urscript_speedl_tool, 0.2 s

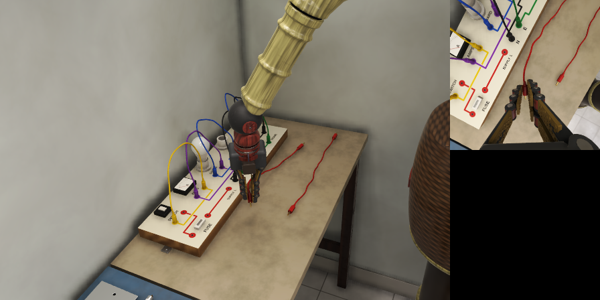R -3 780 957, -1 98 19, 100 1 5, 12. Base. Camera 878, -5 55 83, 100 9 0

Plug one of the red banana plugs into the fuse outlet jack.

speedl(in_tool([-0.087, -0.075, -0.060, 0.28, 0.64, -0.84]), a=5)
rq_move(255)
set_base([0.000, 0.000, 0.00])
